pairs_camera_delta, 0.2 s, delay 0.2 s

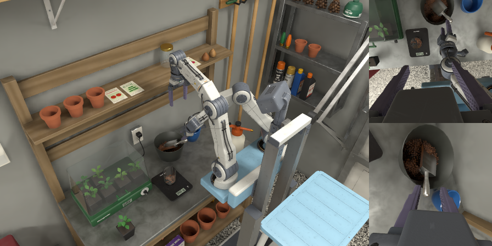R -12 74 1895, -31 32 90, -10 -95 30, 36. L -32 -116 1597, 0 76 65, 76 -42 49, 80. Camera 1521, 0 -76 -65

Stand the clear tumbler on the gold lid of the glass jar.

R: position x=-4 y=+39 z=-2 rotation rx=-10.7 ry=-7.9 rz=-1.9 grip=+44 | L: position x=+0 y=+0 z=+0
